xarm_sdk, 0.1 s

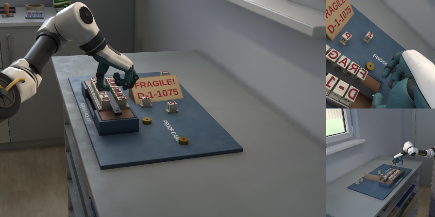R 357 -389 115, 0 0 -100, 77 -64 0, 18, tips 17 24 106, 17 70 108, 7 43 72, -10 41 62, -22 40 57. Base. Camera -491 -1035 548, 79 46 -41, 53 -85 5
arm.set_servo_cartesian([356.6, -388.9, 114.9, -179.9, 0.1, 50.2])
arm.set_gripper_position(155)
arm.move_thumb(16.7, 23.9, 106.3)
arm.move_index(16.9, 69.6, 107.9)
arm.move_middle(6.6, 43.2, 72.1)
arm.move_ring(-9.5, 40.6, 61.5)
arm.move_little(-21.5, 39.6, 56.6)
base.move(0.0, 0.0, 0.0)

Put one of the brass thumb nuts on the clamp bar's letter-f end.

arm.set_servo_cartesian([356.3, -388.3, 123.8, -179.7, 0.1, 50.2])
arm.set_gripper_position(156)
arm.move_thumb(16.8, 23.1, 106.9)
arm.move_index(17.1, 70.2, 107.9)
arm.move_middle(6.6, 44.0, 73.5)
arm.move_ring(-9.5, 40.7, 62.8)
arm.move_little(-21.1, 39.2, 59.4)
